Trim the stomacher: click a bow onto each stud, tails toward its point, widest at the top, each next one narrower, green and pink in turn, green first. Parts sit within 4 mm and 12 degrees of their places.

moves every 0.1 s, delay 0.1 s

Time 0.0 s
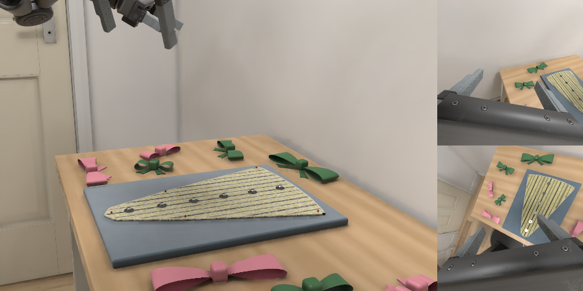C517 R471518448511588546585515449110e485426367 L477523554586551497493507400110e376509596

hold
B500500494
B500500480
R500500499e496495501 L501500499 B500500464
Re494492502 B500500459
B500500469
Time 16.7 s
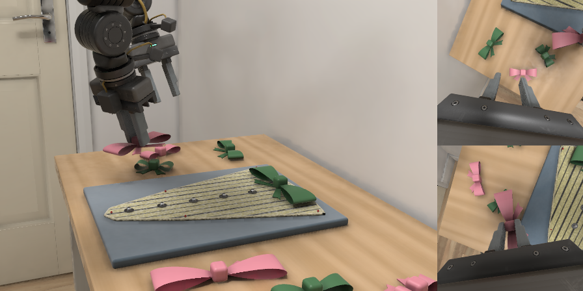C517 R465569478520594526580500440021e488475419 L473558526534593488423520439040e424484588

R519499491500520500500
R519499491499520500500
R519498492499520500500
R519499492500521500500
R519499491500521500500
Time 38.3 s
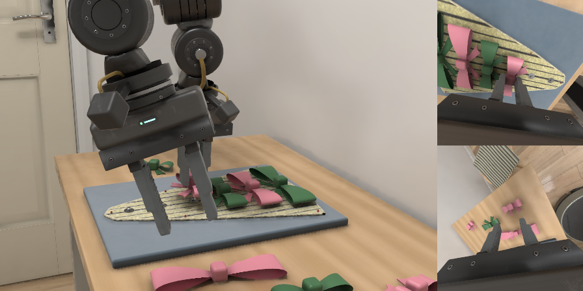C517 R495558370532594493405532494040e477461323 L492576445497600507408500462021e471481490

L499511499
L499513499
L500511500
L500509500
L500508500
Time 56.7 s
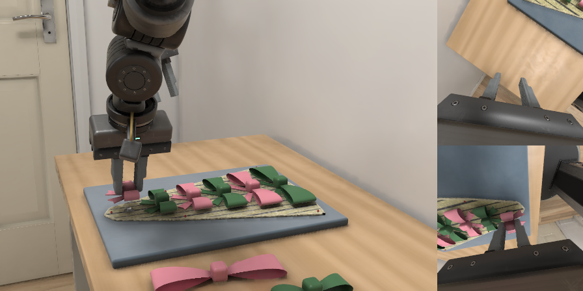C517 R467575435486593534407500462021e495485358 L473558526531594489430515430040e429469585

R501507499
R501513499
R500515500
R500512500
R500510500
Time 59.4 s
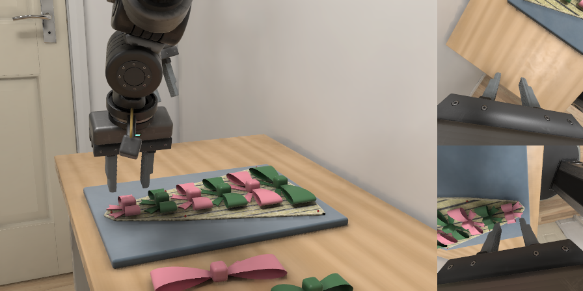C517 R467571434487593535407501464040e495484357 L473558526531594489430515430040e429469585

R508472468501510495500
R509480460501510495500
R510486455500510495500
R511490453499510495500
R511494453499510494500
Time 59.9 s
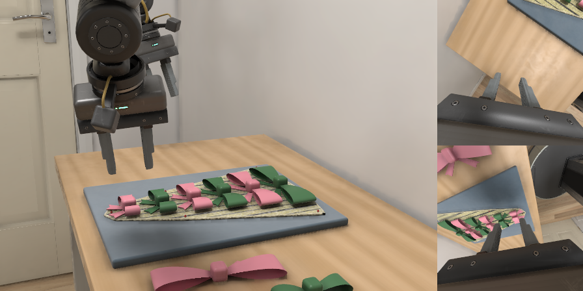C517 R473559413504593537402511482040e485472332 L473558525531594489430515430040e429469585

R509496458499509495500e472497458
R507498465498509496500e477497469
R505499477498506497500e484498480
R503500490499503498500e494500493
R501500498
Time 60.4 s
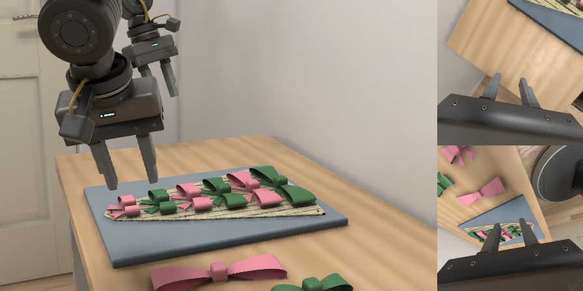C517 R476558398514593535402517494040e476472318 L472558525531594489430515430040e429469585

hold
hold
hold
hold
hold
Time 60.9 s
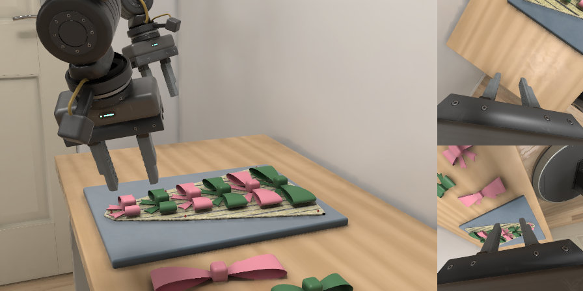C517 R476558398514593534402517494040e475471317 L472558525531594489430515430040e429469585

hold
hold
hold
hold
hold
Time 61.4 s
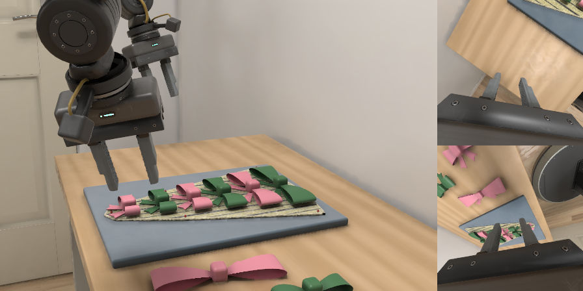C517 R476558398514593534402517494040e475471317 L472558526531594489430515430040e429469585

done
